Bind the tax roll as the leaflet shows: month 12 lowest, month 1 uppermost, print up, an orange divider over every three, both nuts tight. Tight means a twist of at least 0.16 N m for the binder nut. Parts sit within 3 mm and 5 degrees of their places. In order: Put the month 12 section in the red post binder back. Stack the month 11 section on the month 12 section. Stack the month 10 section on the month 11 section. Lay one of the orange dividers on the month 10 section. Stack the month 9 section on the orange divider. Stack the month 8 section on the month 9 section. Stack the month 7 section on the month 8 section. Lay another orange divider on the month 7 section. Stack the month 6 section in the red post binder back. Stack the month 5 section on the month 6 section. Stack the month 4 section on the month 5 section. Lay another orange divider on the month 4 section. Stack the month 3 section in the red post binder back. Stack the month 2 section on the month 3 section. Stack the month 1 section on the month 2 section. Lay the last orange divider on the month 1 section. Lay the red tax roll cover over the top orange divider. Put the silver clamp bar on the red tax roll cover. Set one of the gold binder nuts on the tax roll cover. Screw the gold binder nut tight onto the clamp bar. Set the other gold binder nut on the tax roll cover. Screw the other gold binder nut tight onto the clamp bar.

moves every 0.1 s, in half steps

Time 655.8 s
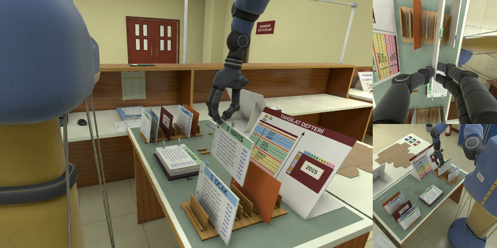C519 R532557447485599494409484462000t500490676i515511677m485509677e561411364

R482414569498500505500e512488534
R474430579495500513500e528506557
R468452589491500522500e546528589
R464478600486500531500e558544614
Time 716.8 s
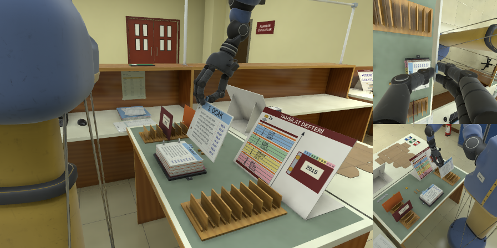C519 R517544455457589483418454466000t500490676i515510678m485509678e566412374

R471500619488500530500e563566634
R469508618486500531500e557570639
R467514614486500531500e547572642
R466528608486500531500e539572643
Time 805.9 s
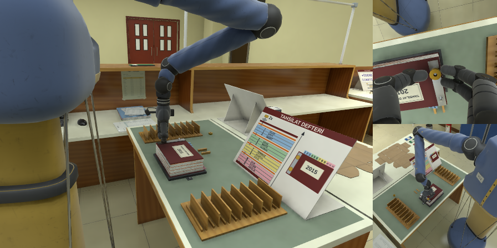C519 R476608506500600499480501598027t500474658i515522660m485524661e569474480

R499498498500404500500
R498498496500404500500e505492496
R499498498503402501500t500500501
R497498499503404501500
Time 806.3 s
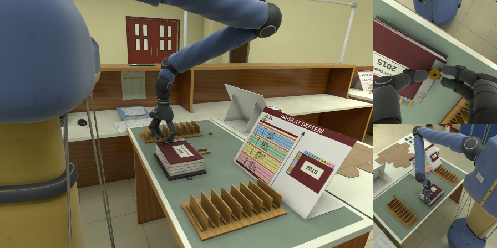C519 R476608506499600500421500561027t500474658i515524660m485524660e570474480

R499498498500404500500
R497496499500404500500
R497498499500404500500e504492498
R497498499503404501500
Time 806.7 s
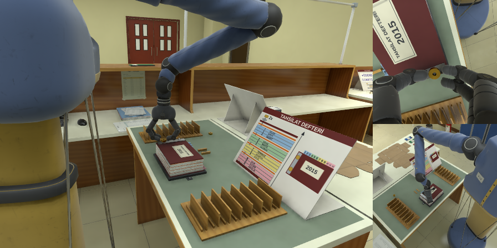C519 R476608506499600499400499505027t500474659i515524660m485524660e570473480

R498496501503402501500
R499496498500404500500
R499498498500404500500e501492502
R497498499502404499500
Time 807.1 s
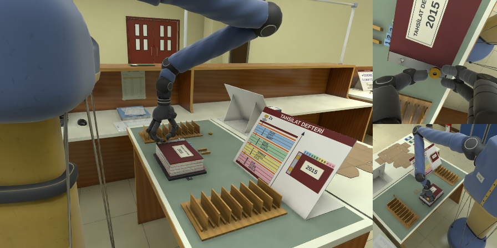C519 R476608506499600499427498432027t500474659i515524660m485524660e570473480

R497498499502402499500
R496498497500400500500
R496496497501400502500
R496496497501398502500
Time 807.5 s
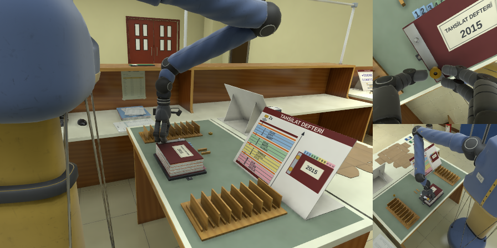C519 R476608507499600498490498401027t500474659i515524660m485524660e569473481

R496498497502398499500e504494500
R497498499502398499500
R497496499502400499500
R496496497500400500500
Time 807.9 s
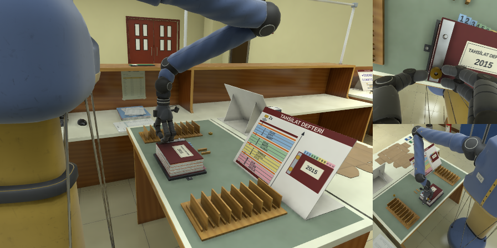C519 R476608507500600499560499420027t500474659i515524660m485524660e569473482

R496498497501398502500e503492496
R498498496501400502500
R499498498502400499500
R498498496502402499500
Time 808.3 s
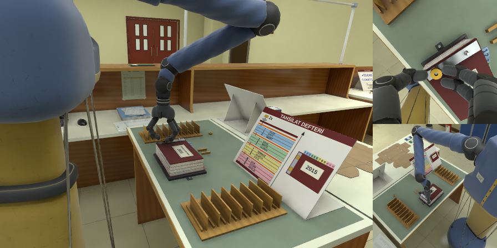C519 R475608506500600499598500481027t500474659i515524660m485524660e569472483

R498496496500402500500
R498496496500404500500e503494496
R498498496501406502500
R498498496501432502500
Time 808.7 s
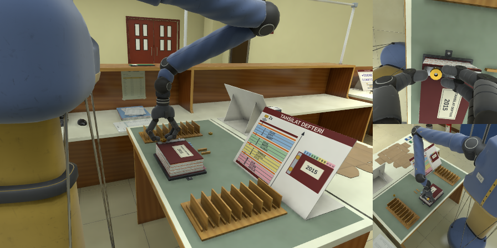C519 R475608506500600499587501549027t500474659i515524660m485524660e569472483

R499496498500468500500
R497496499
hold
hold
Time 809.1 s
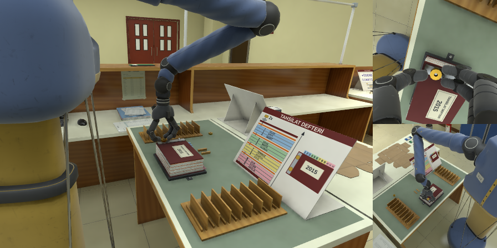C519 R475608506500600499579501561027t500474659i515524660m485524660e569472483

hold
R499500498t500506500i500495500m500495500
R499502498500502500500
R498502496500504500500i500495500m500495500
R496500497500506500500t500503500i500495500m500495500
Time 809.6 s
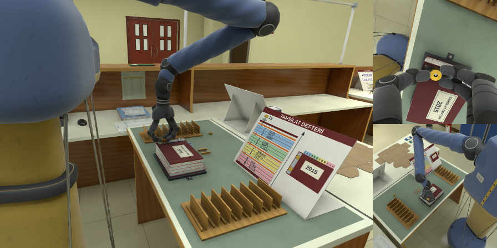C519 R475609506500600499580501560018t500479659i515519660m485520660e569473483

R497500499500510500500t500498500i500495500m500495500
R497500499500514500500i500495500m500500499
R497500499502524499500t500501499i500500499m500498499
R496498497502538499500t500506497i500499499m500496498e499496498
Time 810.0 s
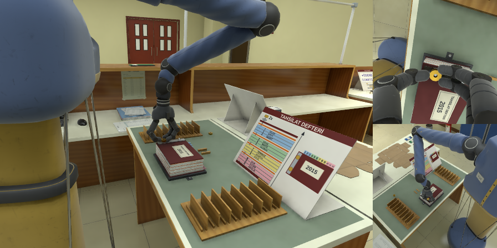C519 R476609506500600499586501550017t500478659i515515660m485519660e569473483

R498498496499562498500t500509496i500497498m500493497
R498498496499584498500i500496498
R498498496500594500500m500492496
R498498496500596500500t500507497i500494498m500491496
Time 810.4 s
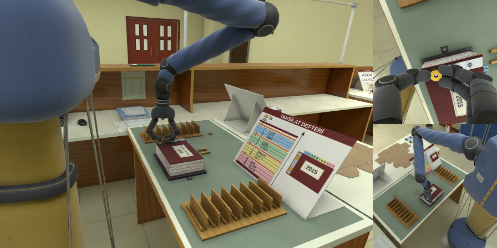C519 R476609507500600499600500497015t500480658i515516660m485520661e568473483

R498498496500598500500e502496495
R496498495499600498500
R496498495499600498500
R496500495500602500500
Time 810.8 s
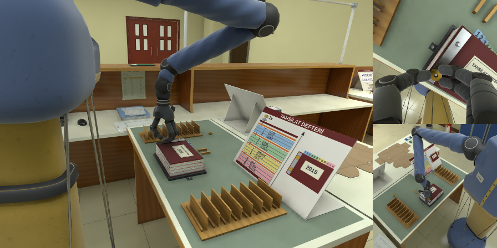C519 R476609507500600498573499432014t500481658i515516660m485519661e568473483

R496500495500600500500
R495500494500602500500e502496495
R493500495500602500500
R494500496499602498500
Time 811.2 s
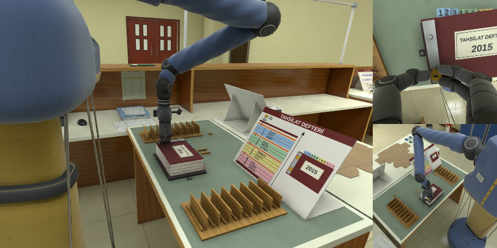C519 R476609507500600499509499400014t500480658i515515660m485519661e569473482

R492500497499602498500
R492500497500602500500
R492500497500600500500
R492500497499600498500e504498498
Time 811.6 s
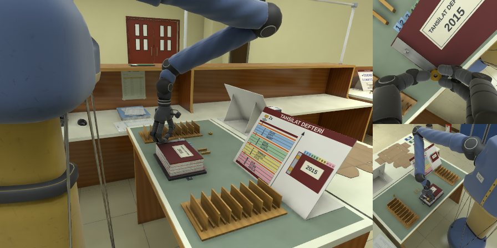C519 R477609506499600498440498420014t500480658i515515660m485518661e569474480

R493500499499600498500
R493500499500602500500
R494500501500600500500
R494500501499600498500
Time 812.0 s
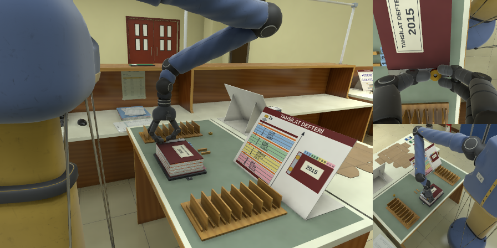C519 R477609506499600499404499472014t500480658i515515660m485518661e570474480

R494500501499598498500e501498502
R494500501502596499500
R494500501502596499500
R496500500500598500500
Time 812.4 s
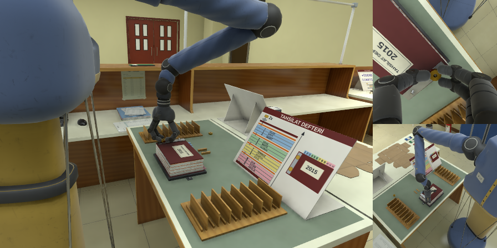C519 R476609506500600499413500549014t500479658i515514660m485518660e569474480

R496500502498596501500
R496500502499596498500t500508497i500495497m500491495e502500499
R496500500499596498500
R496500500500596500500
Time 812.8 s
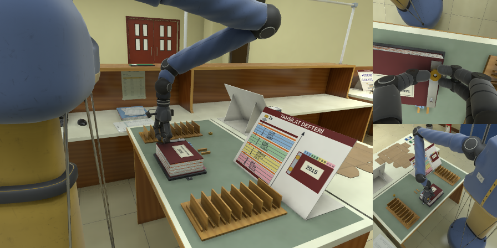C519 R476609506500600499465501594014t500479658i515514660m485518660e569475480

R497500499500596500500
R497500499500592500500e500498496
R497500499500562500500
hold
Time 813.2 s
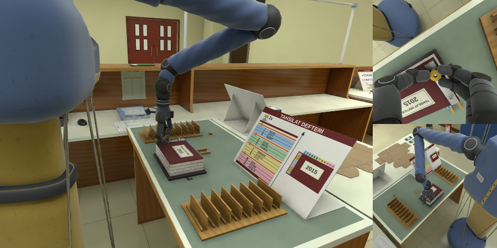C519 R476609506500600499525501597014t500479658i515514660m485518660e569475480

R499500498500504500500
hold
R499498498
hold
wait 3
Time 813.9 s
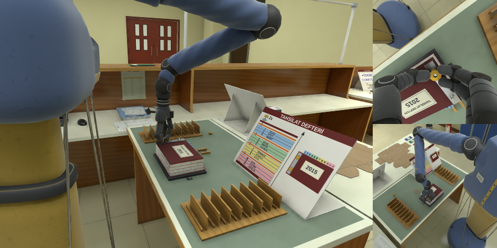C519 R476609506499600499527501596014t500479658i515514660m485518660e569475480

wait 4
Rt500504499i500497498m500495497
R499498498500496500500t500500501i500499500m500499500
R499498498500494500500t500498500i500502500m500502500
R499498498500488500500t500497500i500503500m500503500
R499496498500476500500t500496500i500504500m500505500
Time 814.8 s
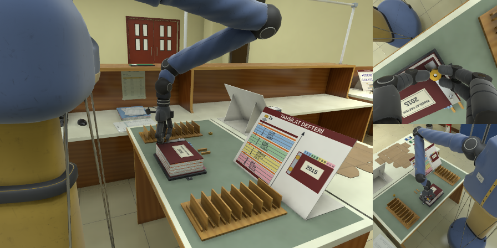C519 R476609506499600499522501597018t500477658i515516660m485520660e569475480

R496494497502462499500t500495500i500509500
R496494497502438499500t500498500i500507500
R496494497500416500500
R499496498500406500500
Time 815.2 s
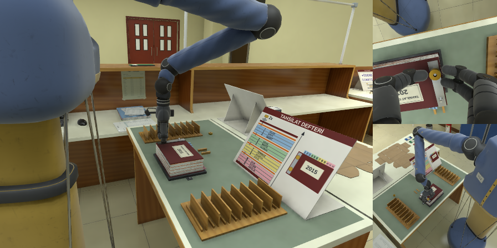C519 R476609506500600499480501598027t500474658i515524660m485524661e569475480

R499498498500404500500e505490497
R499498498500404500500
R497496499503404501500
R499498498503404501500
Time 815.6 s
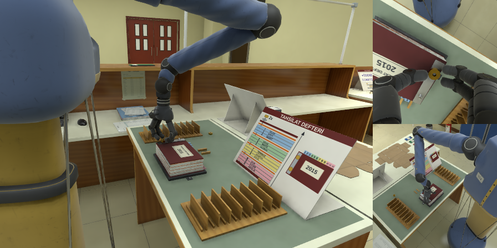C519 R476609506500600499421500562027t500474658i515524660m485524661e569474480

R499498498500404500500
R497496499500404500500e502492499
R497496499500404500500
R497498499502404499500
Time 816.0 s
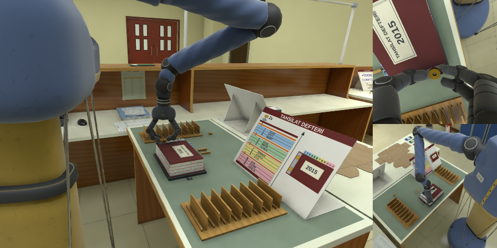C519 R476609506499600499400499496027t500474658i515524660m485524661e569474480

R497498499503404501500
R497498499501404502500
R499496498500404500500e502492499
R497498499502404499500
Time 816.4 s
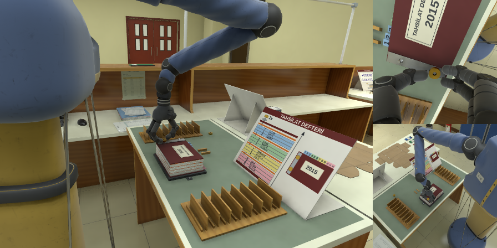C519 R476609506499600499426499433027t500474658i515524660m485524661e569474480

R496496500502402499500
R496498497500404500500
R496498497501404502500
R499498498501404502500e503490496
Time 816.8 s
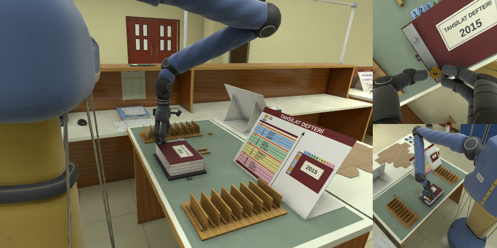C519 R475609506499600499488499401027t500474658i515524660m485524661e569474480

R499496498502404499500
R497496499502400499500
R496498497500398500500
R496498497501398502500
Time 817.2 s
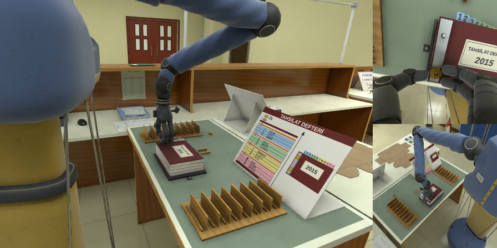C519 R475609507499600499557499418027t500474658i515524660m485524661e569473481

R498498496501400502500e503490496
R498496496502400499500
R497496499502400499500
R498498496500398500500
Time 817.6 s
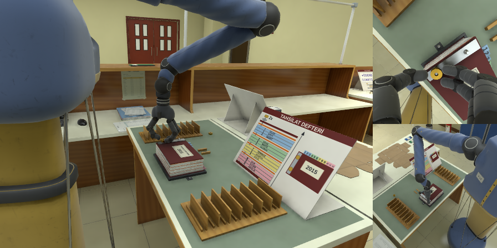C519 R475609506500600499597500477027t500474658i515524660m485524661e569473482

R498498496501400502500
R498498496501402502500
R498496496502404499500e502494499
R498496496502428499500
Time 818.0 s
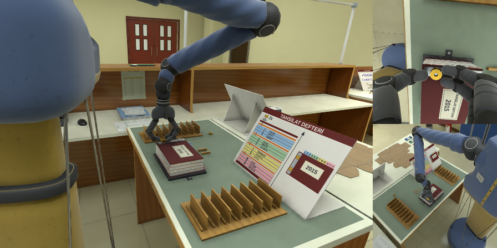C519 R475609506500600499588501547027t500474658i515524660m485524661e569473482

R497496499500464500500
hold
R497498499
hold
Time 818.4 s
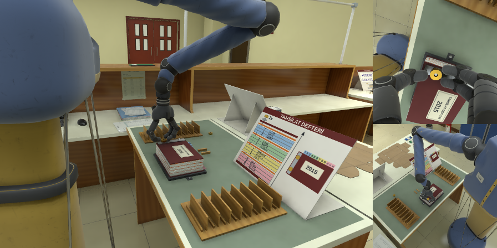C519 R475609506500600499580501560027t500474658i515524660m485524661e569472483

hold
R498498496500502500500t500507500i500495500m500494499
R498500496
R499502498500504500500t500506500i500495500
R497502499500506500500t500503500i500495500m500495500
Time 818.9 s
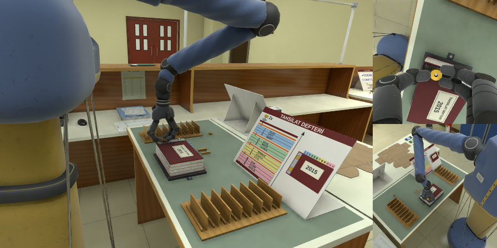C519 R475609506500600498581501559017t500480659i515519660m485519660e569473483

R497500499500510500500t500497500i500495500m500500501
R497500499500514500500i500499500m500500499
R497500499500524500500t500504498i500497498m500495497
R498500496502538499500t500511494i500493495m500490495
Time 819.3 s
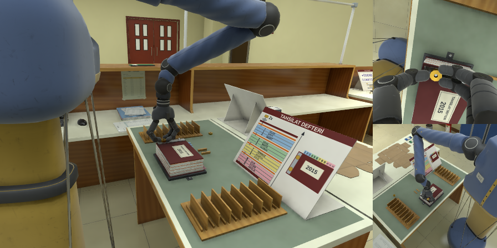C519 R475610506499600498587501550017t500479658i515516660m485520660e569473483

R498498496501564497500t500514493i500490495m500487494
R498498496499584498500t500513493i500490495m500486493
R498498496500596500500e500496496
R498498496500598500500t500514493i500489495m500484493
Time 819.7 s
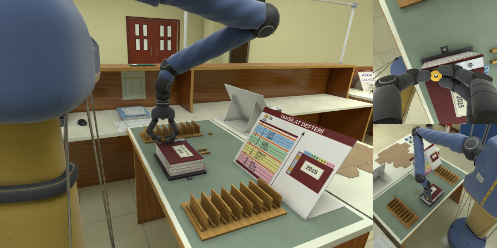C519 R475610507500600499600500496014t500481658i515516659m485520660e568473483

R497498495500598500500
R497498495499598498500
R496500495499598498500
R495500494500598500500e502498495
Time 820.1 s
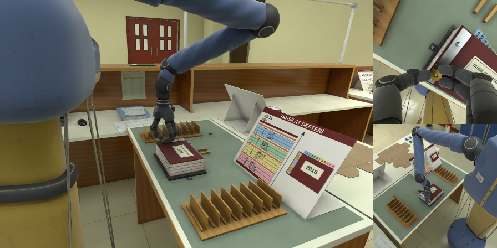C519 R476609507500600499574499432014t500481658i515515660m485520661e568474482

R495500494500600500500e504496494
R495500494500598500500e501500493
R493500495500598500500e502498495
R493500495500596500500e502498495
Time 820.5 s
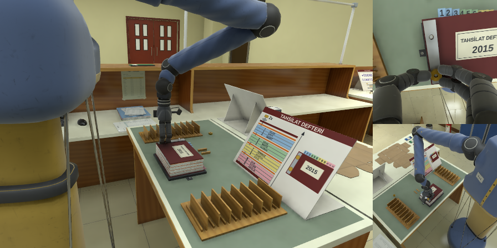C519 R477610507500600499511499401014t500481658i515515660m485519661e569473482

R491500495499598498500
R491500495499600498500
R491500495500598500500
R491500495500598500500
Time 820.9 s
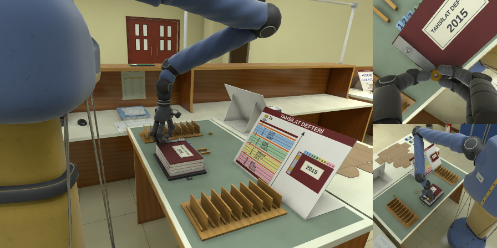C519 R477610506500600498444499417014t500480658i515515660m485519661e569474481

R490500498499598498500
R490500498499598498500
R491500500500584500500e501498497
R491500500500564500500e502494499
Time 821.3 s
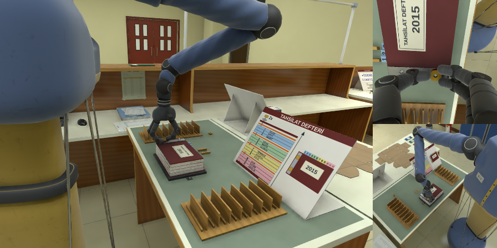C519 R477610506500600499404499470014t500480658i515514660m485519661e569474480

R492500502500552500500
R492500502500548500500
R492500502500548500500
R492500502500546500500
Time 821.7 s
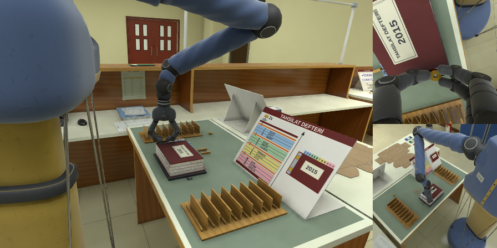C519 R476610506500600499400500506014t500480658i515514660m485519661e569474480

R494500501500546500500
R495500503500548500500
R495500503500540500500t500516491i500493495m500486492
R495500504500528500500
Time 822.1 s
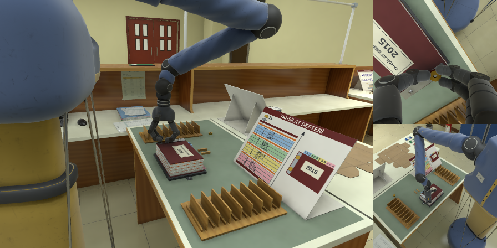C519 R476610505500600499407500536012t500480659i515511657m485519661e569475480

R497500504500520500500i500496498m500485492
R497500504500516500500
R497500504500516500500
R497500504500516500500i500498500
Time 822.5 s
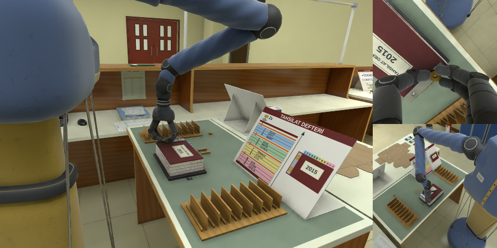C519 R476610505500600499411500546012t500480659i515509656m485520661e569475479

R497500504500524500500
R497500504500536500500
R497500504499538498500t500515491i500500501m500483491e502496504
R497500504499528498500
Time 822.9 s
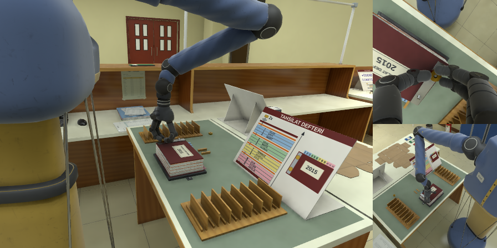C519 R476609505499600499424500565011t500481658i515508656m485520661e569475479

R497500504500520500500
R497500504500518500500
R497500504500518500500i500501502
R497500504500518500500
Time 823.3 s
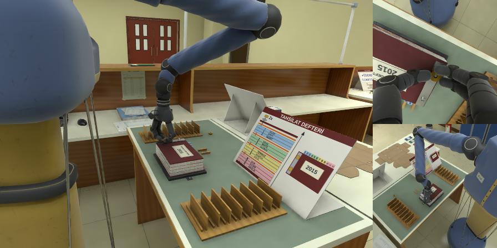C519 R476609505499600499433501574011t500481658i515508656m485520661e569475480

R497500504500518500500
R497502504500516500500
R497502504500516500500i500503503m500482490
R497502504500518500500
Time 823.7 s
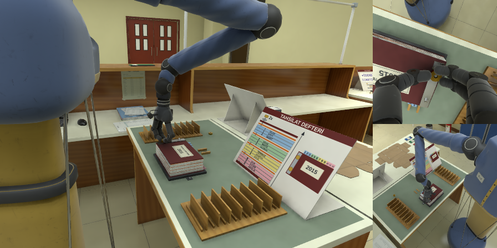C519 R476609505499600499441501581010t500481658i515507656m485521662e569475479

R497502504500518500500
R500502504500518500500
R500502504500524500500
R499502503499536498500t500515491i500505504m500481489
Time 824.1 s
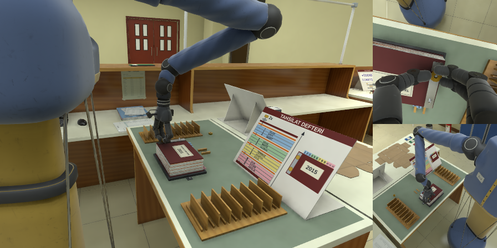C519 R476609505499600499453501588010t500482658i515507656m485521662e570475479

R496502502499544498500
R496500502500548500500
R498500501500548500500
R498502501500548500500e501496497
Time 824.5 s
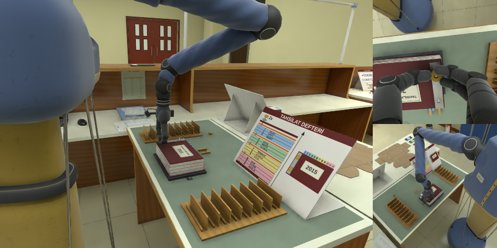C519 R475609506499600499483501599009t500482658i515507656m485521662e569476479

R498502501500548500500t500514490i500506505m500480488
R500502500499548498500
R500502500499548498500
R500502500500548500500
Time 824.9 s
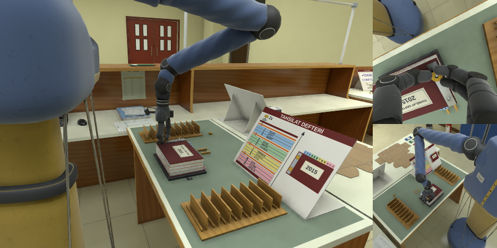C519 R475609506500600499517501599009t500483657i515506656m485523662e569476480

R500504500500536500500t500513492i500508506m500478487
R502504499497518499500
hold
R502504499500502500500
